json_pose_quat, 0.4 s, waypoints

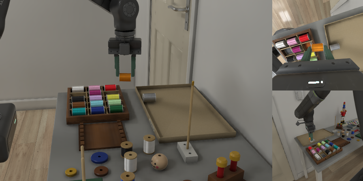R 557 77 98, 1 0 -100, 97 -24 1, 42. Base. Camera 357 -985 471, 20 90 -38, 98 -22 1
{"arm": {"position": [0.557, 0.077, 0.098], "rotation": [0.003, 0.787, 0.617, 0.002], "gripper": 0.042}, "base": [0.000, 0.000, 0.000]}

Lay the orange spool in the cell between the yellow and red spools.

{"arm": {"position": [0.506, 0.070, 0.083], "rotation": [0.001, 0.723, 0.690, 0.000], "gripper": 0.039}}
